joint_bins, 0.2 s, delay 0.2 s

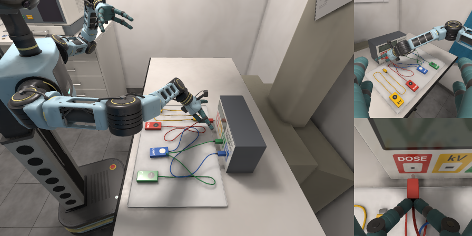R joints 95 35 -110 85 -131 63 -3, 671 -219 882, 65 -23 -72, -34 -94 0, 112, tips 19 -92 115, 19 92 115, -19 8 131, -19 -8 131. L joints 44 59 4 131 -63 70 -89, 369 133 1218, 33 -90 -29, -92 -38 10, 112, tips 19 66 131, 19 -66 131, -19 -66 131, -19 66 131. Torso joints 626. Base. Camera 314 -766 1457, 26 69 -67, 94 -35 1

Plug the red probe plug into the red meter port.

127 126 129 123 129 126 125 255 128 128 128 128 128 128 128 128 128 128 128 128 128 128 128 128 128 128 128 255 128 128 128 128 128 128 128 128 128 128 128 128 128 128 128 128
